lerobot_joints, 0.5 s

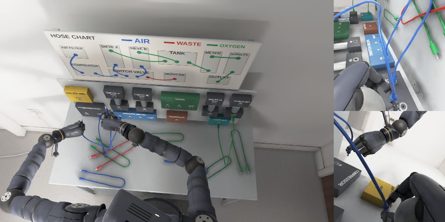R joints 54 0 -62 93 30 -39 -60, 558 237 333, 88 38 -27, -40 92 0, 1, tips 14 36 124, 15 59 126, 7 45 63, -10 43 56, -22 42 51. L joints 18 74 -36 85 141 -36 -146, 557 432 138, 79 1 -62, -3 100 -1, 2, tips 16 -33 124, 16 -55 126, 7 -45 62, -10 -43 56, -22 -42 51. Torso joints 816. Base. Camera 83 -102 1442, 42 4 -91, 8 -100 -1
{"right_j1.pos": 54.3, "right_j2.pos": -0.3, "right_j3.pos": -61.7, "right_j4.pos": 93.2, "right_j5.pos": 29.9, "right_j6.pos": -39.5, "right_j7.pos": -60.1, "right_grip.pos": 1, "right_thumb_x.pos": 14.2, "right_thumb_y.pos": 36.3, "right_thumb_z.pos": 124.3, "right_index_x.pos": 15.5, "right_index_y.pos": 59.5, "right_index_z.pos": 126.4, "right_middle_x.pos": 6.7, "right_middle_y.pos": 44.8, "right_middle_z.pos": 62.7, "right_ring_x.pos": -10.5, "right_ring_y.pos": 43.4, "right_ring_z.pos": 55.6, "right_little_x.pos": -21.9, "right_little_y.pos": 41.9, "right_little_z.pos": 50.6, "left_j1.pos": 17.8, "left_j2.pos": 73.8, "left_j3.pos": -36.3, "left_j4.pos": 84.9, "left_j5.pos": 141.0, "left_j6.pos": -35.9, "left_j7.pos": -145.6, "left_grip.pos": 2, "left_thumb_x.pos": 16.4, "left_thumb_y.pos": -32.9, "left_thumb_z.pos": 123.9, "left_index_x.pos": 16.4, "left_index_y.pos": -55.0, "left_index_z.pos": 125.7, "left_middle_x.pos": 6.6, "left_middle_y.pos": -45.3, "left_middle_z.pos": 62.4, "left_ring_x.pos": -10.3, "left_ring_y.pos": -43.0, "left_ring_z.pos": 55.9, "left_little_x.pos": -22.1, "left_little_y.pos": -41.6, "left_little_z.pos": 50.7, "t1.pos": 816.2, "forward.pos": 0.0, "left.pos": 0.0, "turn_left.pos": 0.0}

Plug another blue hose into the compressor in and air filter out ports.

{"right_j1.pos": 54.3, "right_j2.pos": -0.3, "right_j3.pos": -61.7, "right_j4.pos": 93.1, "right_j5.pos": 30.0, "right_j6.pos": -39.4, "right_j7.pos": -60.1, "right_grip.pos": 0, "right_thumb_x.pos": 15.9, "right_thumb_y.pos": 51.4, "right_thumb_z.pos": 119.2, "right_index_x.pos": 17.9, "right_index_y.pos": 42.2, "right_index_z.pos": 120.3, "right_middle_x.pos": 6.6, "right_middle_y.pos": 44.9, "right_middle_z.pos": 62.9, "right_ring_x.pos": -10.7, "right_ring_y.pos": 43.7, "right_ring_z.pos": 55.4, "right_little_x.pos": -21.5, "right_little_y.pos": 41.9, "right_little_z.pos": 50.6, "left_j1.pos": 22.6, "left_j2.pos": 67.0, "left_j3.pos": -37.2, "left_j4.pos": 76.1, "left_j5.pos": 137.2, "left_j6.pos": -43.5, "left_j7.pos": -148.9, "left_grip.pos": 0, "left_thumb_x.pos": 19.4, "left_thumb_y.pos": -63.0, "left_thumb_z.pos": 110.9, "left_index_x.pos": 22.1, "left_index_y.pos": -25.3, "left_index_z.pos": 109.5, "left_middle_x.pos": 6.6, "left_middle_y.pos": -45.3, "left_middle_z.pos": 62.3, "left_ring_x.pos": -10.7, "left_ring_y.pos": -42.5, "left_ring_z.pos": 55.7, "left_little_x.pos": -21.7, "left_little_y.pos": -41.6, "left_little_z.pos": 50.6, "t1.pos": 816.2, "forward.pos": 0.0, "left.pos": 0.0, "turn_left.pos": 0.0}
